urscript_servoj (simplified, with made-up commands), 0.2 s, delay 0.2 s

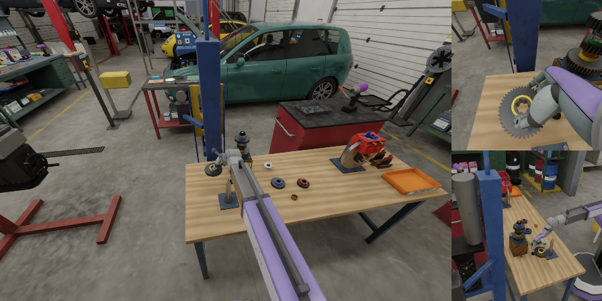R joints -20 87 163 14 -47 36, 753 339 156, -6 58 -81, 98 -13 -17, 39, tips 13 6 122, 15 88 122, 7 31 71, -8 28 66, -17 31 57. Torso joints 650. Camera 43 183 860, 77 9 -63, 12 -99 0
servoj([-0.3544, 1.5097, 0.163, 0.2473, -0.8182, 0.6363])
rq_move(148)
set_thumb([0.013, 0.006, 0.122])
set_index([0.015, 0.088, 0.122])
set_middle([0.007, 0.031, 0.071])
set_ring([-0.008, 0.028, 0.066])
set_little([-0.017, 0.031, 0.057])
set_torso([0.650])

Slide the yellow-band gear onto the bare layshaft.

servoj([-0.2402, 1.6109, 0.110, 0.4786, -1.0505, 0.2508])
rq_move(189)
set_thumb([0.021, 0.046, 0.113])
set_index([0.018, 0.048, 0.118])
set_middle([0.007, 0.032, 0.070])
set_ring([-0.008, 0.029, 0.062])
set_little([-0.016, 0.031, 0.058])
